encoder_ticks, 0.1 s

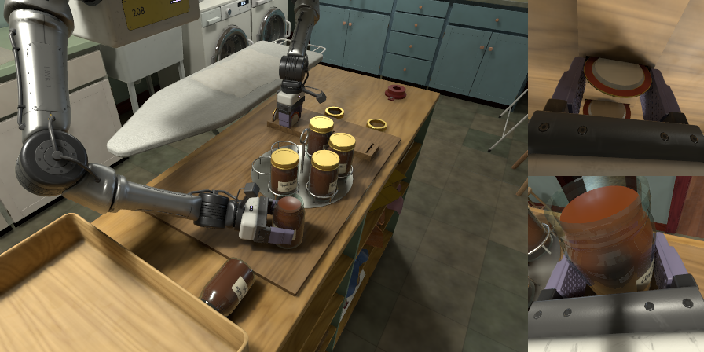R joints 40 37 -89 82 -78 -33 -42, 561 -144 62, 86 49 -15, 50 -87 0, 72. L joints 55 61 -105 120 48 -62 73, 312 292 48, 0 0 -100, 1 -100 0, 62. Torso joints 601. Base. Camera 837 -653 658, -43 65 -62, 83 56 0
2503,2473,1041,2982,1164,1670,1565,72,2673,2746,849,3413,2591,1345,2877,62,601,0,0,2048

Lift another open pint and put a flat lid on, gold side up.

2504,2475,1042,2986,1168,1671,1561,59,2674,2747,849,3415,2592,1343,2877,51,601,0,0,2048
